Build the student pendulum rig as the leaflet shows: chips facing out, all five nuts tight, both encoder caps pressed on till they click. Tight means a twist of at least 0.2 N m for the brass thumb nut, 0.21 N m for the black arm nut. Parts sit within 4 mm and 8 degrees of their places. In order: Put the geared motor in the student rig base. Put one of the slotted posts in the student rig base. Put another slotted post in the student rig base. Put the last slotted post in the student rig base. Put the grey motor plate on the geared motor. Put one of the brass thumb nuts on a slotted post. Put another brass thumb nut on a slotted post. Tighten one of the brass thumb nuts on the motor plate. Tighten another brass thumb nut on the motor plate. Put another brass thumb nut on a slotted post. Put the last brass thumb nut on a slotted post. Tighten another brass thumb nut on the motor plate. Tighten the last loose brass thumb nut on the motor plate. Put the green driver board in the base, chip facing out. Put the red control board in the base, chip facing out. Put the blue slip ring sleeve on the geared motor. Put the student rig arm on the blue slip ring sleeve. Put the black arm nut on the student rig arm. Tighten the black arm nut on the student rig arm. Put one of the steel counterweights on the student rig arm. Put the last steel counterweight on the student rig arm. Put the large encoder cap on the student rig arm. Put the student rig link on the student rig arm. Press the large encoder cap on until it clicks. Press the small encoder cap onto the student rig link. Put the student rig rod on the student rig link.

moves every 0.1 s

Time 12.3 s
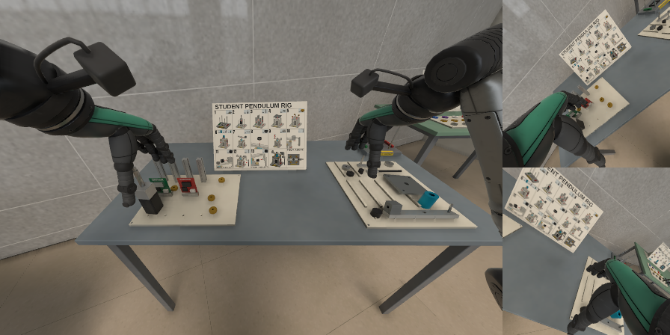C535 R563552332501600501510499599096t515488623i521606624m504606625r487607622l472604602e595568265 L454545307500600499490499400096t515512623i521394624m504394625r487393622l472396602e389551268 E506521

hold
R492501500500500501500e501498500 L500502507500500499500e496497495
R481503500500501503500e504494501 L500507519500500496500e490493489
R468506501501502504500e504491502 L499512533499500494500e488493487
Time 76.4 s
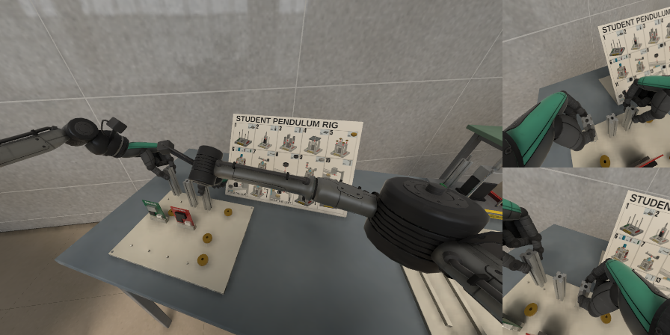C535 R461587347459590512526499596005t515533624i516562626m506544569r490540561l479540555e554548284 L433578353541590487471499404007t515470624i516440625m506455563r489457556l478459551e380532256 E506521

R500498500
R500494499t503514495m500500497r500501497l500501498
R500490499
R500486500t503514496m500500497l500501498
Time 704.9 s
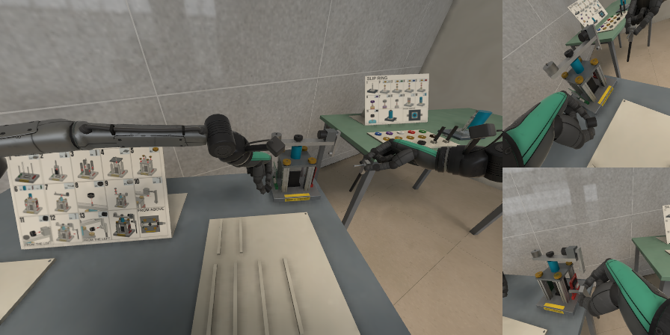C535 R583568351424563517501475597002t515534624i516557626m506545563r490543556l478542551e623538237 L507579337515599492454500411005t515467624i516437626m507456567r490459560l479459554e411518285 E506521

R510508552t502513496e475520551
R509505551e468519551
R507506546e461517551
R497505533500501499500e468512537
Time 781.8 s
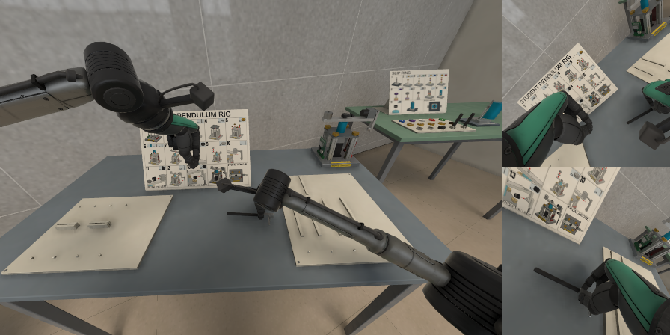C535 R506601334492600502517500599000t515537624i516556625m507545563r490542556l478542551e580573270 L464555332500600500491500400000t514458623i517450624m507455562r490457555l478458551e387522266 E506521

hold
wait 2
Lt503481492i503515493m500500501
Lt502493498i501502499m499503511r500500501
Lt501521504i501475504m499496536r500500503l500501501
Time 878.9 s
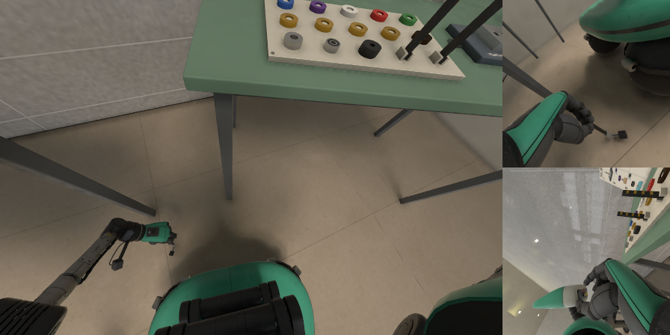C564 R577509264431444454448495585017t515524624i515570626m507543574r490540566l478539559e585587206 L432704253503599484401500483000t516459624i523446625m506446625r490457556l478458551e421588217 E488534

hold
hold
L500498500
L500496500
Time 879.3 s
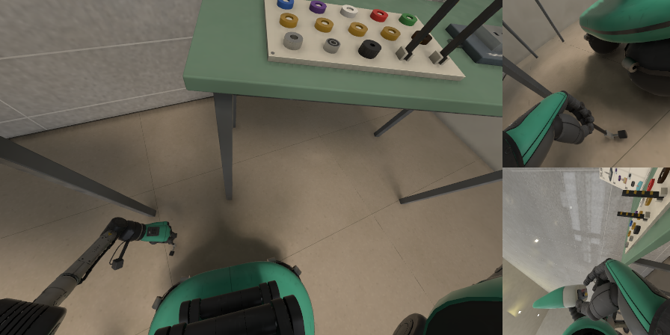C564 R577509264431444454448495585017t515524624i515570626m507543574r490540566l478539559e585587206 L432703253503599484401500483000t516459624i523446625m506446625r490457556l478458551e421588216 E488534

L500494500
L499493500
L500492500e497501489
L500492500
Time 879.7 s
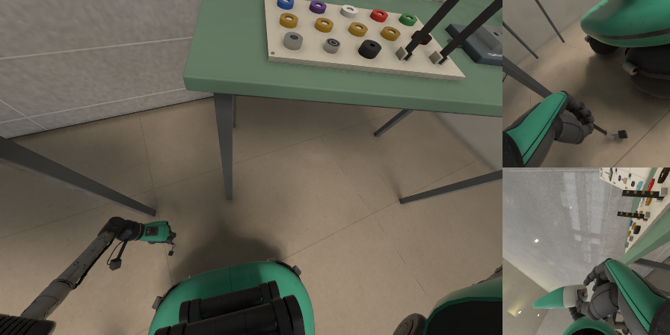C564 R577509264431444454448495585017t515524624i515570626m507543574r490540566l478539559e585587206 L432700253503599484401500483000t516459624i523446625m506446625r490457556l478458551e419588212 E488534

L500493500
L499495500
hold
hold
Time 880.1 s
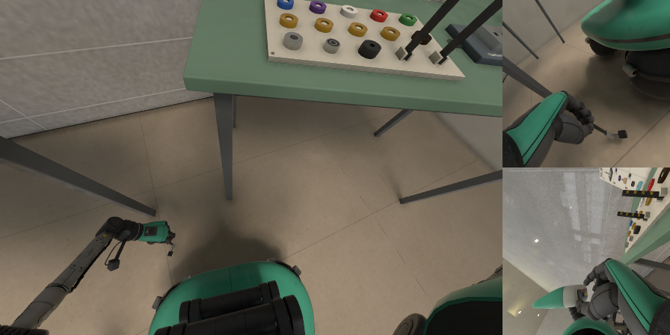C564 R577509264431444454448495585017t515524624i515570626m507543574r490540566l478539559e585587206 L431699253503599484401500483000t516459624i523446625m506446625r490457556l478458551e417588209 E488534

hold
hold
hold
L501499501
hold
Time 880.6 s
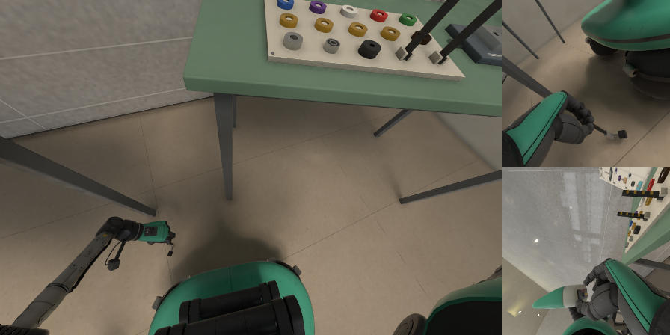C564 R577509264431444454448495585017t515524624i515570626m507543574r490540566l478539559e585587206 L432699253503599484401500483000t516459624i523446625m506446625r490457556l478458551e417588209 E488534

hold
hold
B498499500
B491496500
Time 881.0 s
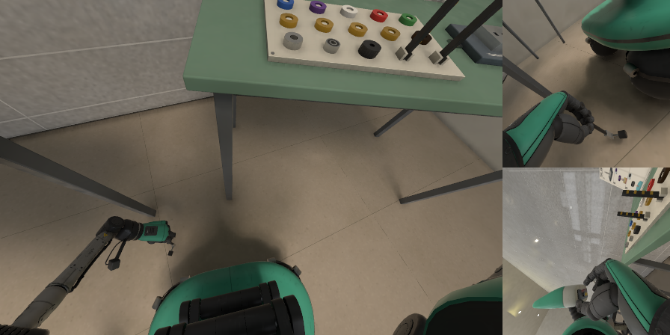C564 R577509264431444454448495585017t515524624i515570626m507543574r490540566l478539559e585587205 L432699253503599484401500483000t516459624i523446625m506446625r490457556l478458551e418588209 E488534

B481491499
B471486499
B462482499
B454478498
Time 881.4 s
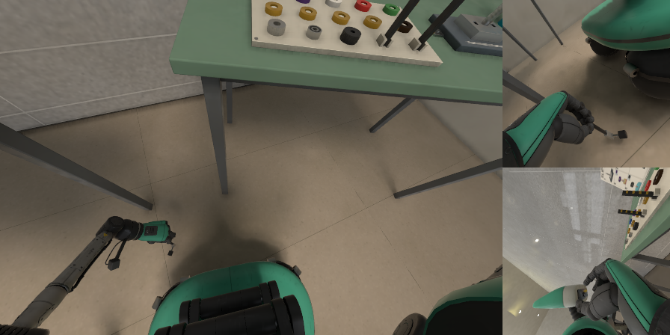C564 R577509264431444454448495585017t515524624i515570626m507543574r490540566l478539559e585587205 L432699253503599484401500483000t516459624i523446625m506446625r490457556l478458551e418588209 E488534

B447475498
B442473498
B439472498
B438471498
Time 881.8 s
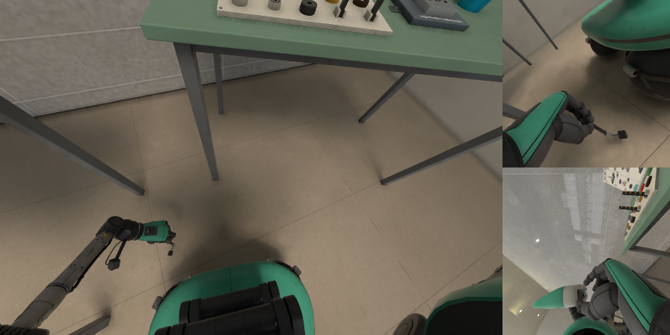C564 R577509264431444454448495585017t515524624i515570626m507543574r490540566l478539559e585587206 L432699253503599484401500483000t516459624i523446625m506446625r490457556l478458551e417588210 E488534

B439471498
B441472498
L500500500 B445474498
B451477498
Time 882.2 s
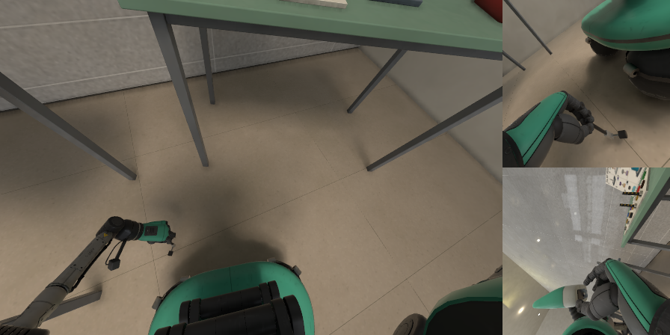C564 R577509264431444454448495585017t515524624i515570626m507543574r490540566l478539559e585587206 L432699253503599484401500483000t516459624i523446625m506446625r490457556l478458551e417588210 E488534

B459481498
B468485499
B478489500
B488494500
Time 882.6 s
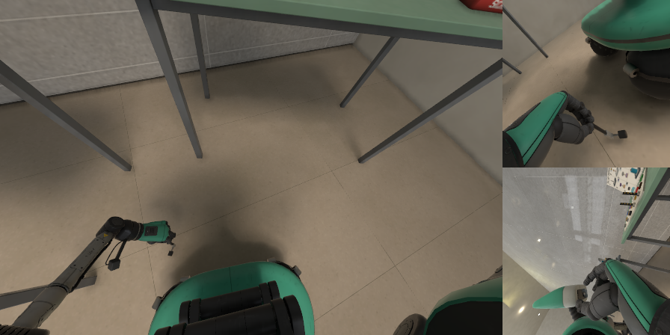C564 R577509264431444454448495585017t515524624i515570626m507543574r490540566l478539559e585587206 L432699253503599484401500483000t516459624i523446625m506446625r490457556l478458551e417588210 E488534

hold
hold
hold
hold
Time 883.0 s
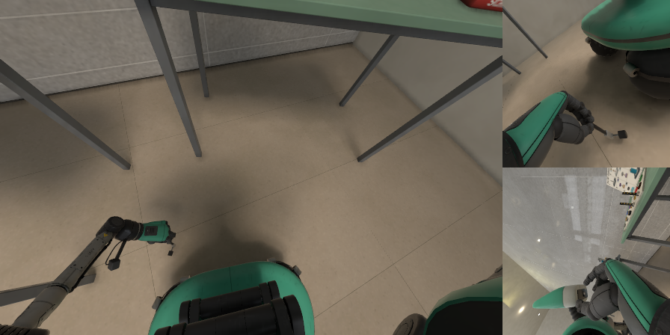C564 R577509264431444454448495585017t515524624i515570626m507543574r490540566l478539559e585587206 L432699253503599484401500483000t516459624i523446625m506446625r490457556l478458551e418588209 E488534

L501498501500502500500
L502498501500505500500
L503497502500508500500
L504496502500511500500
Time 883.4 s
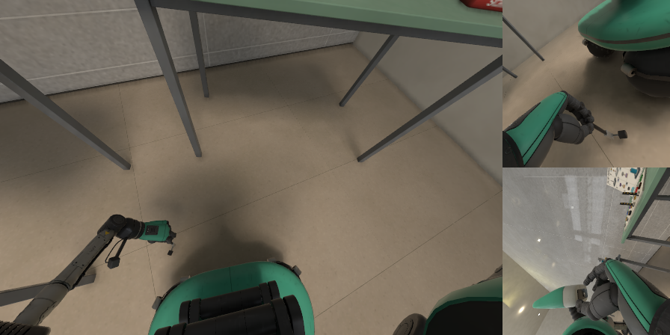C564 R577509264431444454448495585017t515524624i515570626m507543574r490540566l478539559e585587206 L432698254502599484401500490000t516459624i523446625m506446625r490457556l478458551e418588211 E488534

L505495504500514500500
L505495505500516500500
L506495504499517500500
L506494504499518500500
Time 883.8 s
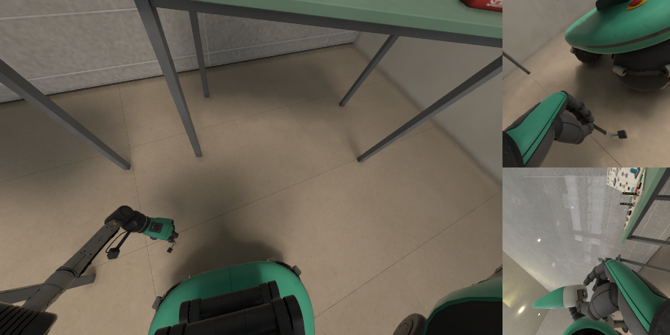C564 R577509264431444454448495585017t515524624i515570626m507543574r490540566l478539559e585587206 L435696255498599484401500512000t516458624i523446625m506446625r490457556l478458551e418587216 E488534

L506494504500518500500
L506494504500517500500
L506494504500517500500
L506494505500517500500
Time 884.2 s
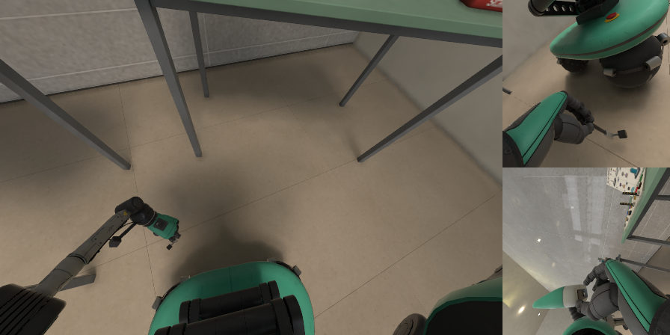C564 R577509264431444454448495585017t515524624i515570626m507543574r490540566l478539559e585587206 L437694257494599485407500537000t516458624i523446625m506446625r490457556l478458551e420587221 E488534

L506494504499517500500
L506494504499517500500
L506494504500518500500
L506494504500518500500
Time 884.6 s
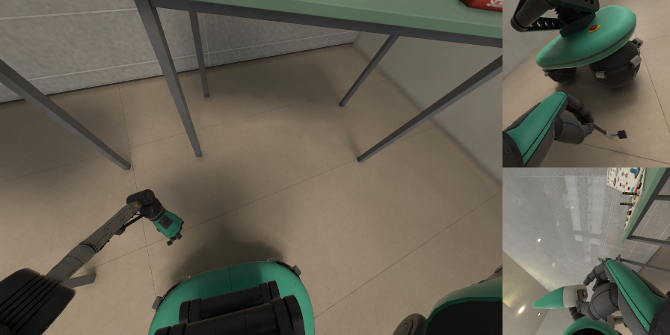C564 R577509264431444454448495585017t515524624i515570626m507543574r490540566l478539559e585587206 L439692259491599487420501560000t516458623i523446625m506446625r490457556l478458551e422586226 E488534

L506494505500517501500
L506494504500517501500
L506494504500517500500
L506494504500517500500
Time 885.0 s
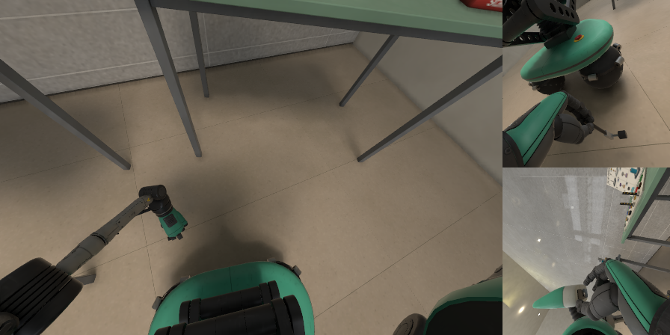C564 R577509264431444454448495585017t515524624i515570626m507543574r490540566l478539559e585587206 L441689261488599490438500578000t516458623i523446625m506446625r490457556l478458551e424585229 E488534

L506494504500517500500
L506494504500517500500
L506494504499517500500
L506494504499518500500
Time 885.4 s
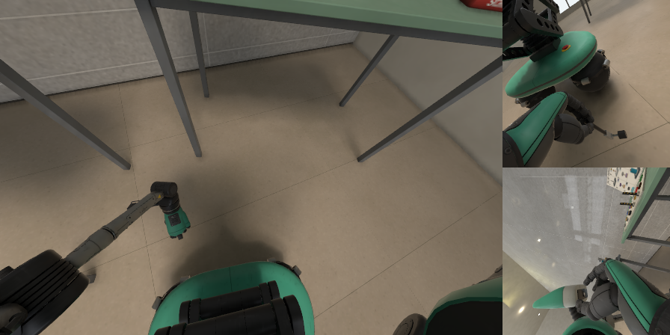C564 R577509264431444454448495585017t515524624i515570626m507543574r490540566l478539559e585587206 L444687263486599493459500591000t516458623i523446625m506446625r490457556l478458551e426585232 E488534

L506494504500518500500
L506495503500517501500
L506494503500517501500
L506494504500517500500
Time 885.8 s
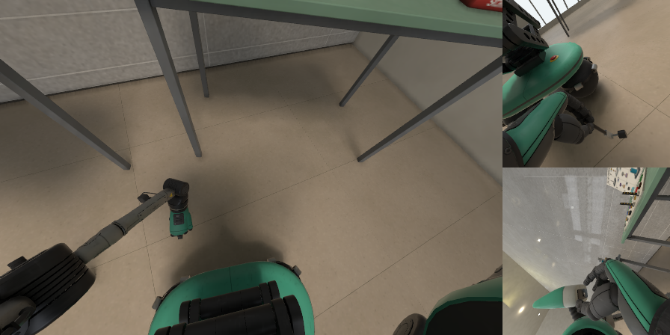C564 R577509264431444454448495585017t515524624i515570626m507543574r490540566l478539559e585587206 L446685264484599497484500599000t516458623i523446625m506446625r490457556l478458551e428584234 E488534

L505494504500517500500
L505494504500517500500
L505494504500517501500
L506494504500517500500e504501501
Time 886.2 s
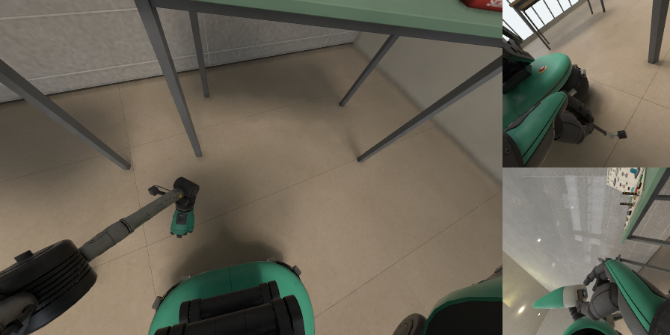C564 R577509264431444454448495585017t515524624i515570626m507543574r490540566l478539559e585587206 L448682266484599501510500600000t516458623i523446625m506446625r490457556l478458551e429584236 E488534

L506494504500517500500
L505495503500518500500
L505495504500518501500
L505494504500517501500
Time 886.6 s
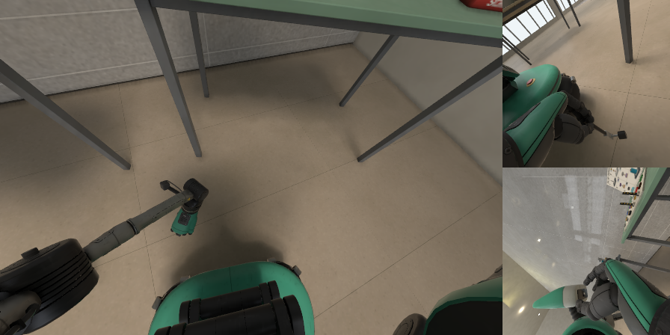C564 R577509264431444454448495585017t515524624i515570626m507543574r490540566l478539559e585587206 L451680268485599505535500594000t516458623i523446625m506446625r490457556l478458551e430584236 E488534

L506494504500517500500
L505494504500517500500
L506494504500517500500e497495508
L505494504500517500500
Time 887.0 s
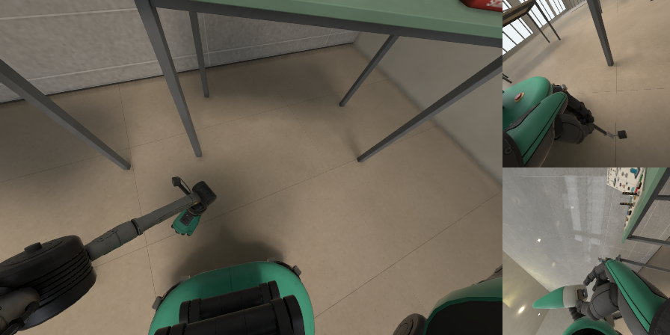C564 R577509264431444454448495585017t515524624i515570626m507543574r490540566l478539559e585587206 L453678270487599509558500582000t516458623i523446625m506447625r490457556l478458551e429583238 E488534

L504495503500515500500
L503496503500512500500
L503497502500509500500
L502497502500506501500e499496505
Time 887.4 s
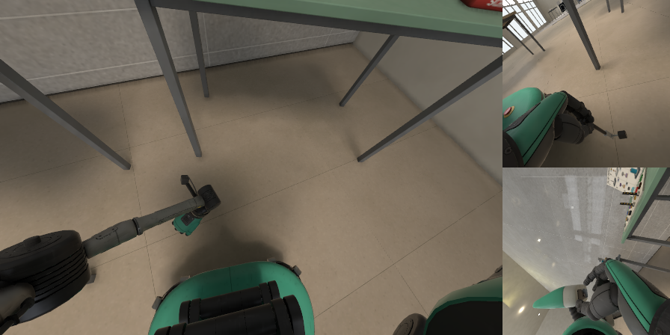C564 R577509264431444454448495585017t515524624i515570626m507543574r490540566l478539559e585587206 L455676271489599511572500570000t516458623i523446625m506447625r490457556l478458551e428581240 E488534

L501498501500504501500
hold
hold
hold
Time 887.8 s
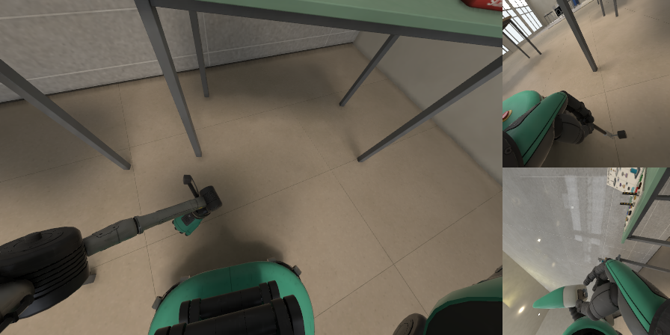C564 R577509264431444454448495585017t515524624i515570626m507543574r490540566l478539559e585587206 L455676272489599512574501567000t516458623i523446625m506447625r490457556l478458551e428581241 E488534

hold
hold
L500500499
hold
hold
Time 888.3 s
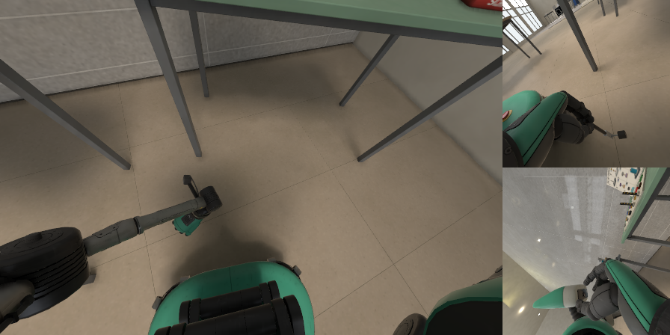C564 R577509264431444454448495585017t515524624i515570626m507543574r490540566l478539559e585587206 L455676272489599512574501567000t516458623i523446625m506447625r490457556l478458551e428581241 E488534

hold
L498495503500502499500
L495490506500504500500
L492485510500506500500e488489508
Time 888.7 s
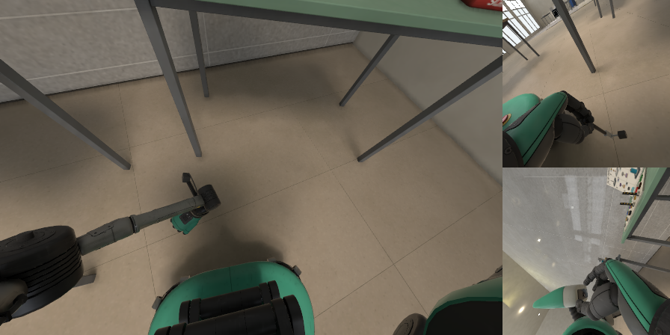C564 R577509264431444454448495585017t515524624i515570626m507543574r490540566l478539559e585587206 L454673273489599512577500564000t516458623i523446625m506447625r490457556l478458551e426580241 E488534

L490481513500508500500e485484513
L487475518500511500500
L485471520500513500500
L483469522500513500500t500494498
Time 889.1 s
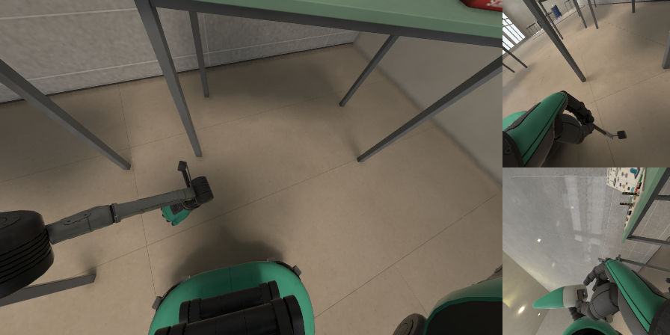C564 R577509264431444454448495585017t515524624i515570626m507543574r490540566l478539559e585587206 L448663281492599514586500550000t516458623i523446625m506447625r490457556l478458551e419573246 E488534

L483469522500513500500
L484470522500513500500e481474512
L484469521500514501500e481472512
L484469522500514501500e481474508
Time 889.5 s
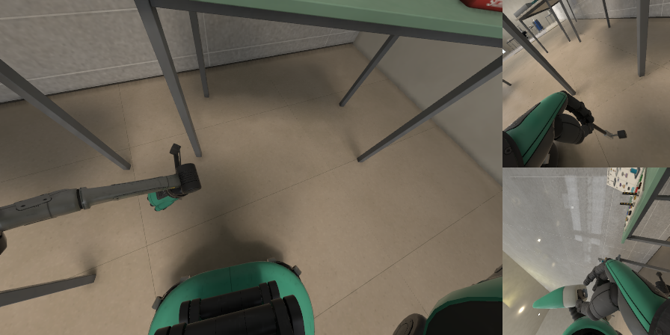C564 R577509264431444454448495585017t515524624i515570626m507543574r490540566l478539559e585587206 L441650290494599515595500532000t516458623i524446626m506447625r490457556l478458551e410562250 E488534

L483469521500513500500
L483469522500513500500
L483469522500513500500
L484469522500514500500
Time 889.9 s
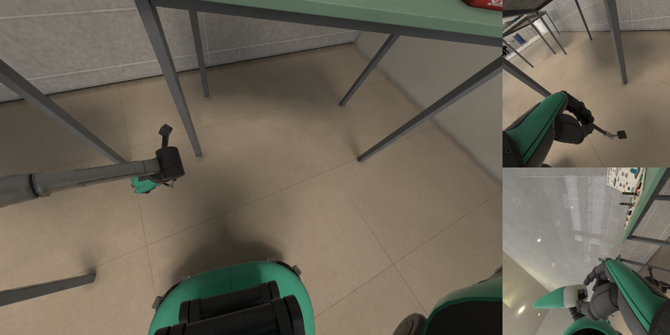C564 R577509264431444454448495585017t515524624i515570626m507543574r490540566l478539559e585587206 L434637300498599516599500513000t516458623i524446626m506447625r490457556l478458551e402552250 E488534

L484469522500514500500
L483469521500513500500
L483469521500513500500
L484469522501514501500
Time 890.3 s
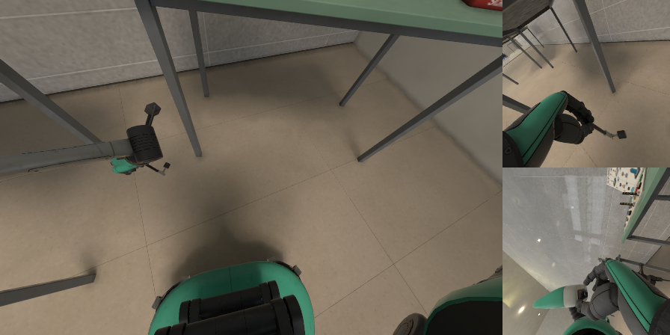C564 R577509264431444454448495585017t515524624i515570626m507543574r490540566l478539559e585587206 L427624309501599516600500493000t516458623i524446626m506447625r490457556l478458551e395543248 E488534

L484469522501514501500
L483469522500513500500
L483469522500513500500
L483469522501513500500
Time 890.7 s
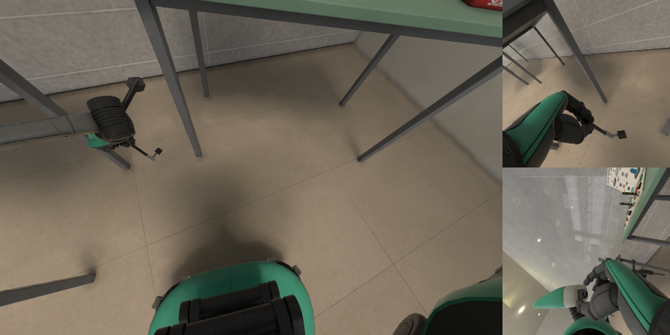C564 R577509264431444454448495585017t515524624i515570626m507543574r490540566l478539559e585587206 L420611318504599515596500473000t516458623i524446626m506447625r490457556l478458551e390535245 E488534

L484470521501513500500
L486473518500512500500
L488477515500510500500
L491483512500507500500
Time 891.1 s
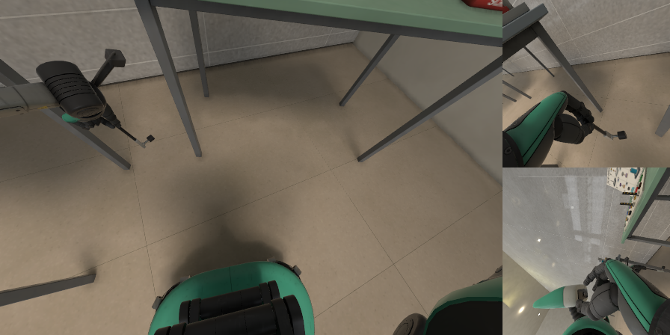C564 R577509264431444454448495585017t515524624i515570626m507543574r490540566l478539559e585587206 L414600326506599514591500458000t516458623i524445626m506447625r490457556l478458551e386530241 E488534

L494488508501505500500
L497493504
hold
L500499500500500500500
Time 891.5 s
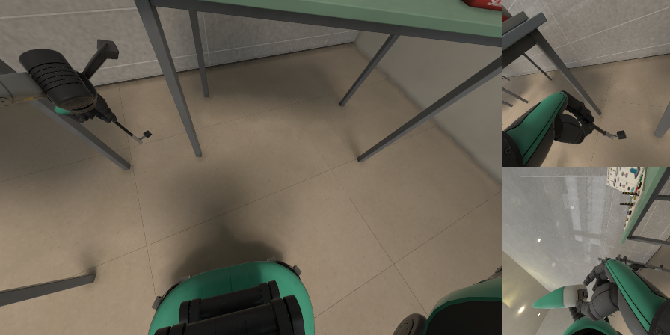C564 R577509264431444454448495585017t515524624i515570626m507543574r490540566l478539559e585587206 L413598328507599515589501455000t516458623i524445626m506447624r490457556l478458551e385528241 E488534

hold
hold
R500497499 L500496500
R500493498e498493501 L500491500e502493498
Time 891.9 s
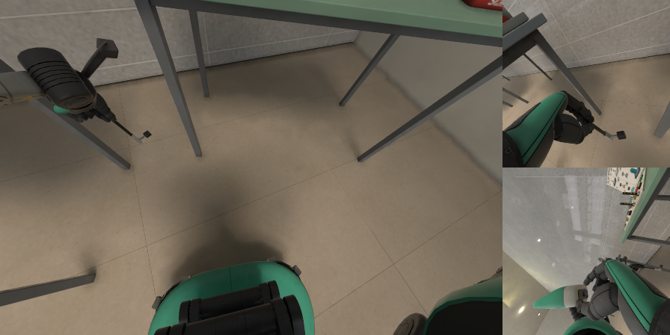C564 R577508264431444454448495585017t515524624i515570626m507543574r490540566l478539559e586587206 L413597328507599515589501455000t516458623i524445626m506448624r490457556l478458551e385528241 E488534

R500488498501500500500e497487501 L500485500e503488496
R501483497e497481500 L500480500501500500500e505483496
R501481498e497478499 L500481499e506480495
R500477500e498475498 L500476500e507476495
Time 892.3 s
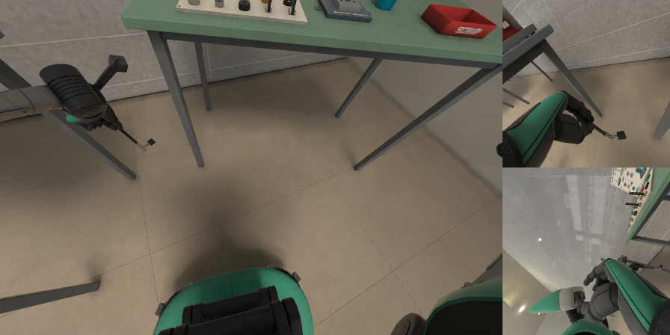C561 R576513269432444453447494585017t515524624i515570626m507543574r490540566l478539559e584592212 L412601333507599515590501456000t516458623i524445626m506448624r490457556l478458551e386534243 E488534

R500474499e500473499 L500473500e507474495
R500472499501500500500e501474499 L500472499501500500500e506475495
R500475499e500474498 L500475500e507475495
R500477500e499474497 L500477500e507475496
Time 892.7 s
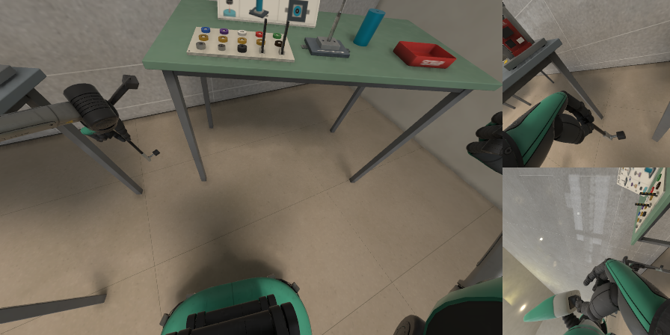C557 R574516276432444452446493584017t515524624i515570626m507543574r490540566l478539559e583596219 L410605339507598516590501456000t516458623i524445626m506448624r490457556l478458551e388538247 E488534

R500478500e499474497 L500478500e508475497
R500479500e499474497 L500478499e508476497
R500479500e499474496 L500478499e508475496
R500477499e499474497 L500477500e508475497
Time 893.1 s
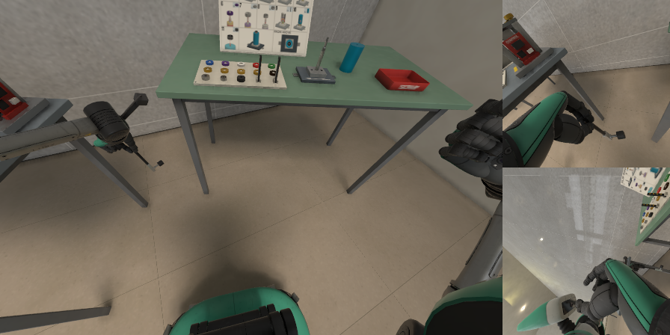C553 R573521283432444452446493584017t515524624i515570626m507543574r490540566l478539559e581599224 L408609345507598516590501457000t516458623i524445626m506448624r490457556l478458551e390542251 E488534

R500478499e499475497 L500478500e508476497
R501480500e499475496 L500480500e508477497
R500480501e500475496 L500479500e508476497
R500479500e500475497 L500479499e508476497
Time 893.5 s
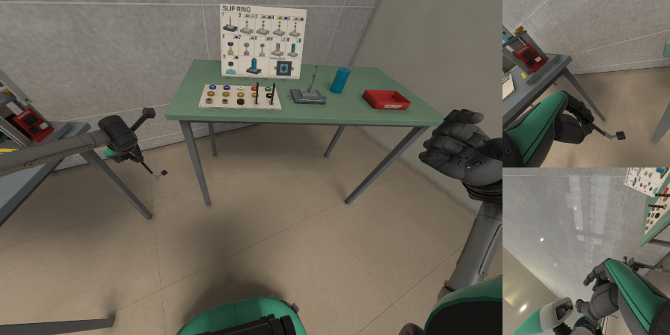C549 R572526289433444452446493584017t515524624i515570626m507543574r490540566l478539559e580601229 L407613350506598516590501457000t516458623i524445626m506448624r490457556l478458551e392544256 E488534

R500478500e500475497 L501479499e508477497
R500477500e500475497 L500478499e508476497
R500478500e500475497 L500478500e508476498
R500479500e500476497 L500479500e508477498
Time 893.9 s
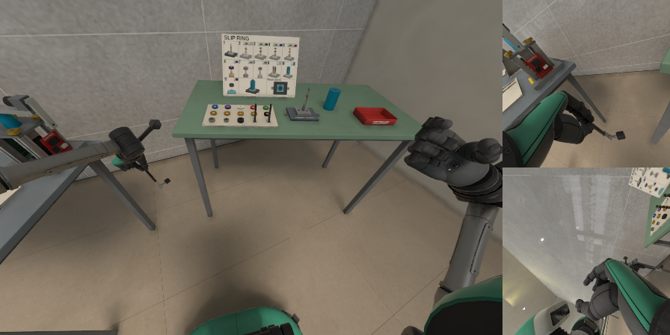C546 R570529295433444452445493584017t515524624i515570626m507543574r490540566l478539559e579603234 L405617356506598516590501457000t516458623i524445626m506448624r490457556l478458551e394547260 E488534

R500480500e500477496 L500481499499500500500e508479498
R500480500e500477497 L500480499e508479498
R500479500499500500500e500477497 L500479500e508478498
R500479500e500477497 L500479500e508478498
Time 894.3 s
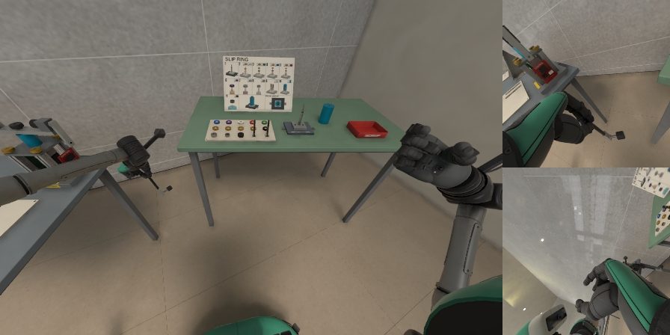C543 R569531300433444452445494583017t515524624i515570626m507543574r490540566l478539559e578605238 L404620360506599515590501457000t516458623i524445626m506449624r490457556l478458551e397549264 E488534

R500480500e500477497 L500480500e507479498
R500480500e501477498 L500481499e507479498
R500479501e501477498 L500480500e507479498
R500479501e501477498 L500480500e507479498
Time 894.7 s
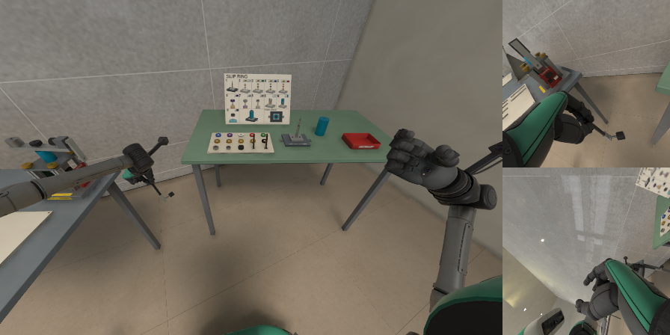C541 R568534305433444452445494583017t515524624i515570626m507543574r490540566l478539559e578606242 L403623364506599516590501457000t516457623i524445626m506449624r490457556l478458551e399551267 E488534

R500480500e501477498 L500480499e507479498
R500480500e501477497 L500480499e507479499
R499481500e501477497 L500482499e508480499
R499484501e500478496 L500485500499500500500e509481500
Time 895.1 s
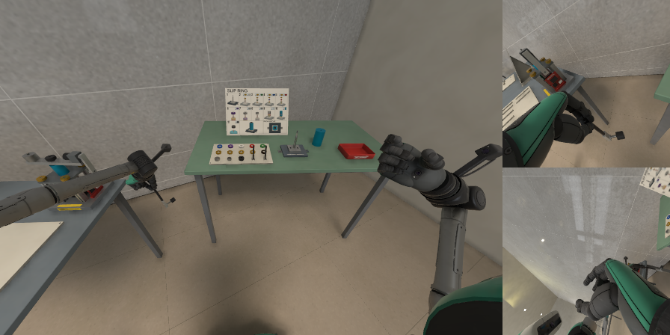C539 R567536309433444452445494583017t515524624i515570626m507543574r490540566l478539559e577606245 L402625368506599515591501457000t516457623i524445626m506449624r490457556l478458551e401553270 E488534

R500488501499500500500e499483497 L500489500e508486500
R501493501e500490498 L500494500e504492500
R500497500e501496499
hold
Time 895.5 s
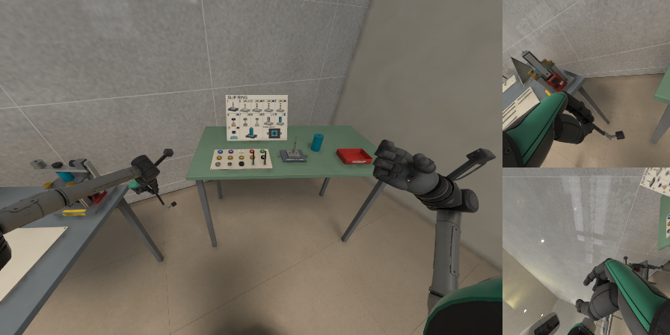C538 R567538310433443452445495583017t515524624i515570626m507543574r490540566l478539559e577606245 L402628369506599514591500457000t516457623i524445626m506449624r490457556l478458551e404553272 E488534

L500498500
hold
hold
R499499502502501498500 L503494500
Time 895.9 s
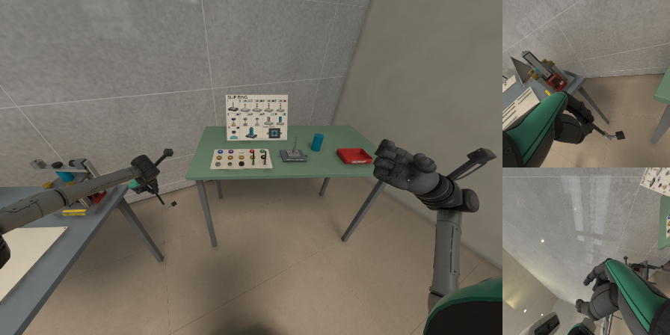C538 R567538310433444452445495583017t515524624i515570626m507543574r490540566l478539559e577606245 L402628369506599515591500458000t516457623i524445626m506449624r490457556l478458551e403553272 E488534

R498500506504501495500 L508489500
R496501509506501493500 L512484500
R495502511509501492500 L516480499
R493502514511501489500 L520475499
